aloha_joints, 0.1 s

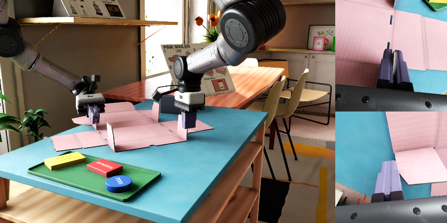R joints -11 41 -32 105 28 -75 89, 259 -309 58, -3 -2 -100, 80 59 -4, 0. L joints 26 8 -59 47 92 -88 55, 311 22 46, -72 -54 -44, -60 80 0, 2. Torso joints 553. Base. Camera -698 -441 341, 95 20 -25, 20 -98 0
[0.454, 0.146, -1.038, 0.815, 1.601, -1.542, 0.954, 0.03, -0.195, 0.721, -0.557, 1.833, 0.490, -1.303, 1.553, 0.00, 0.553, 0.000, 0.000, 0.000]

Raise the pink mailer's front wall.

[0.454, 0.148, -1.038, 0.820, 1.601, -1.542, 0.958, 0.00, -0.155, 0.719, -0.570, 1.870, 0.501, -1.361, 1.575, 0.00, 0.552, 0.000, 0.000, 0.000]
